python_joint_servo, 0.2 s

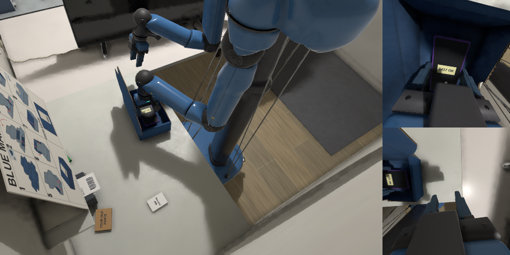R joints 4 -12 127 7 -105 -32, 384 -208 943, 18 11 -98, 51 -86 0, 42. L joints -37 -4 102 0 -98 -34, 342 16 843, 0 0 -100, -94 -33 0, 71. Torso joints 759. Base. Camera 323 724 1877, -15 -50 -85, -99 11 11
right.servo_j([0.062, -0.211, 2.220, 0.122, -1.828, -0.553])
right.gripper.move(0.042)
left.servo_j([-0.650, -0.074, 1.788, -0.002, -1.715, -0.586])
left.gripper.move(0.071)
torso.move(0.759)
base.move(0.000, 0.000, 0.000)

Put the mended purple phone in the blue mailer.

right.servo_j([0.063, -0.212, 2.220, 0.122, -1.827, -0.554])
left.servo_j([-0.651, -0.074, 1.717, -0.002, -1.642, -0.586])
left.gripper.move(0.065)
